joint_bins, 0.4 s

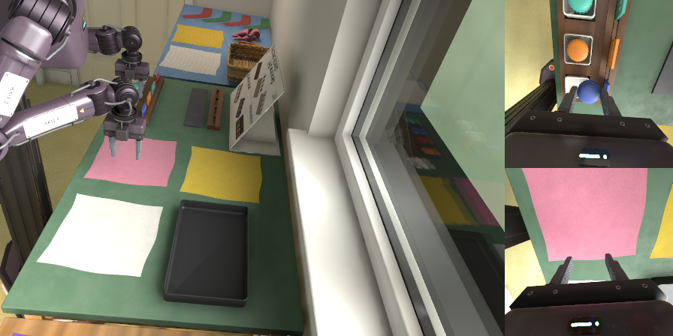R joints -34 25 -28 137 20 -97 -59, 228 -147 87, 0 0 -100, 97 -24 -1, 61. L joints -37 12 -10 137 19 -99 -108, 257 213 94, 0 0 -100, 97 -25 0, 44. Torso joints 795. Base. Camera 246 -1150 846, 29 74 -61, 96 -25 16

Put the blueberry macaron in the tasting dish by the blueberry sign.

128 128 128 128 128 128 128 142 106 131 119 120 127 160 137 99 128 128 128 128
